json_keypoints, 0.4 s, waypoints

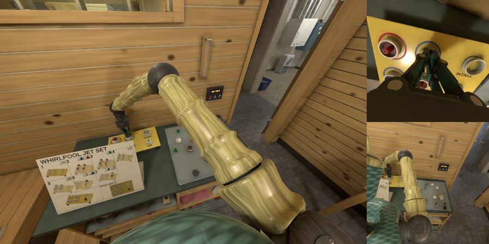R 887 118 97, 0 1 -100, -10 -100 -1, 6. Base. Head -22 40. Camera 129 -32 753, 71 -28 -64, -37 -93 0
{"arm": {"points": [887.4, 117.3, 217.2, 888.7, 130.9, 97.3, 886.1, 105.2, 97.1]}, "base": [0.0, 0.0, 0.000], "head": [-0.379, 0.698]}

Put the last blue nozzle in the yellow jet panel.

{"arm": {"points": [887.4, 117.6, 212.5, 888.5, 128.5, 92.6, 886.5, 108.6, 92.4]}, "head": [-0.376, 0.698]}
